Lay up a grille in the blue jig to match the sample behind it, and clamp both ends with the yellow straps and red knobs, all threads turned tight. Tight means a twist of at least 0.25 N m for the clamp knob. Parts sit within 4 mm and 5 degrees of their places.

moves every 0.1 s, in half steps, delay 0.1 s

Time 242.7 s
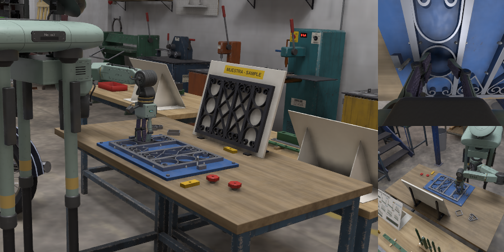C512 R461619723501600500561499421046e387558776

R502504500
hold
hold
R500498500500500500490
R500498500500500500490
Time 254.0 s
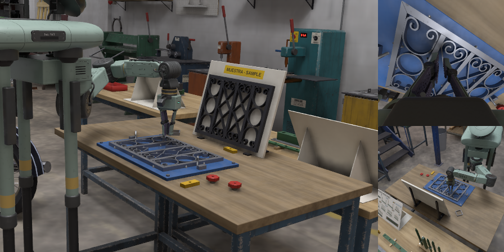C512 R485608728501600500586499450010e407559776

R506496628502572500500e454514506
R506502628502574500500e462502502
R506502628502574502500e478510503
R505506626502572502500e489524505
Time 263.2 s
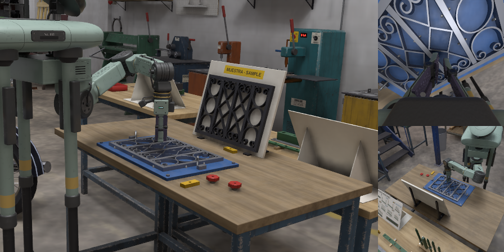C512 R482607680500600500506500400010e442548761

R546500383500468500500
R547500381498466500500e604502405
R549500380498464498500e595512401
R549502380498464498500
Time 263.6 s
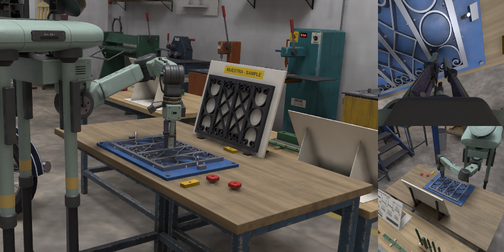C512 R492607654499600500531501405010e465549740

R548502383500466498500
R548500385500468498500
R550504382500468498500e545492388
R547512387498470498500e537498389
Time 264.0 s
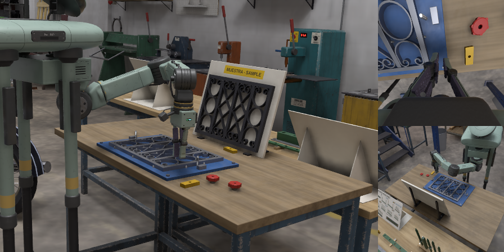C512 R502607629499600501554501416010e478548715

R536522412497476497500
R524532443499484496500
R514530472500490498500
R508522490
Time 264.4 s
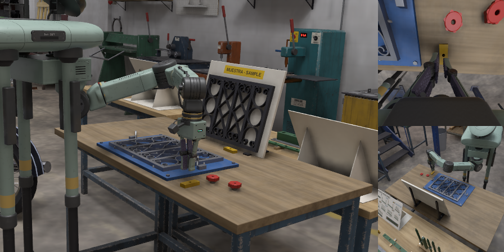C512 R507613614499600501565501424010e482551701

R504512499498498498500
hold
hold
hold
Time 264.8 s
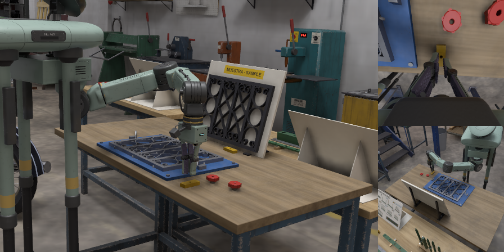C512 R507614614500600500565500424010e483551701

hold
R500500500500500500528
hold
hold
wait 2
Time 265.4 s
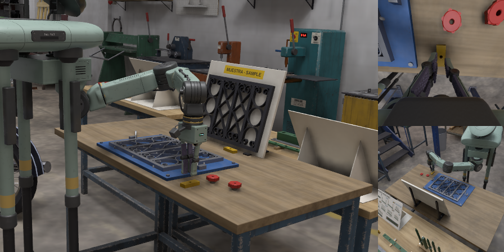C512 R507614614500600500565500424024e483551701

hold
hold
hold
R500506500
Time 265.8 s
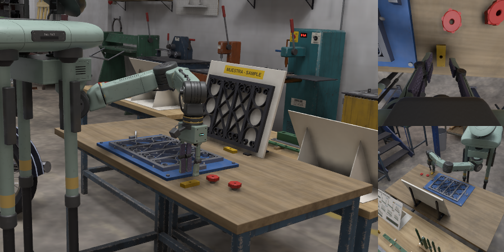C512 R507614614500600500565500424038e483551701

R500514500
R500524500
R500530500
R500530500
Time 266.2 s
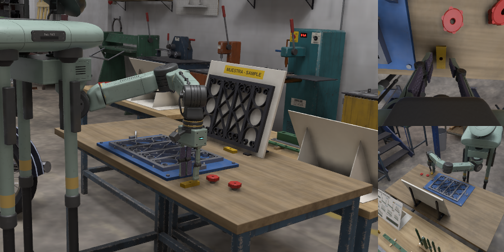C512 R507619614500600500565500424038e483554701

R500528500e502506500
R498520500
R498510500
R500504500
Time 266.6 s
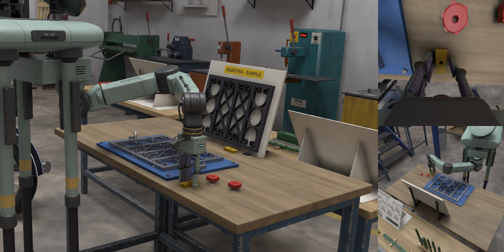C512 R507623614500600500565500424038e484555701

hold
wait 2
R500500500500500500462
hold
hold
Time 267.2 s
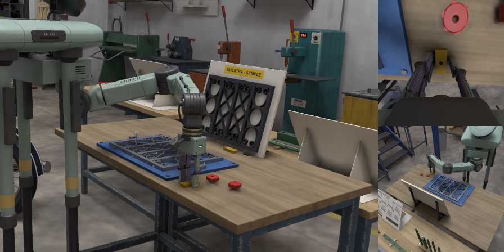C512 R507623614500600500565500424033e484555701

hold
hold
hold
hold
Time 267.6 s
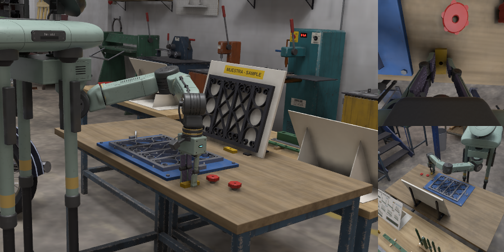C512 R507623614500600500565500424024e484555701

hold
R500482500
R500462502
R501442512500492500500
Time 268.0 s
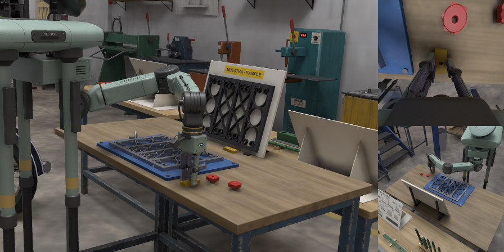C512 R507619614500600500565500424024e483554702

R500432529500484500500
R499438560500478500500e483484553
R497458589500474500500e479498579
R496478610500468502500e466494598
